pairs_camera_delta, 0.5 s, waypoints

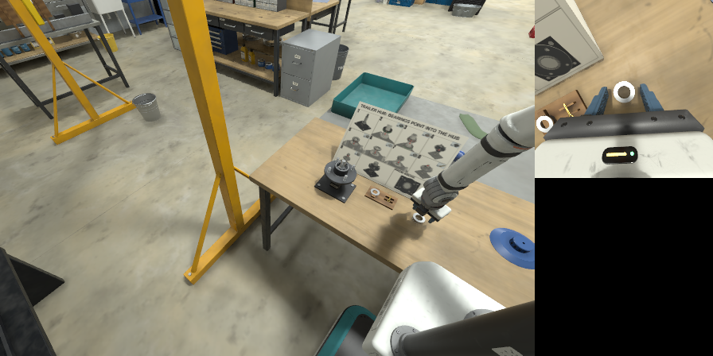R 603 137 861, 35 46 82, 48 66 -58, 58. Base. Camera 793, -1 -66 -75

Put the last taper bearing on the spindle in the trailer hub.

position x=+1 y=+12 z=+15 rotation rx=+0.0 ry=-0.1 rz=-0.2 | base forward=+0 left=+0 turn_left=+0.0
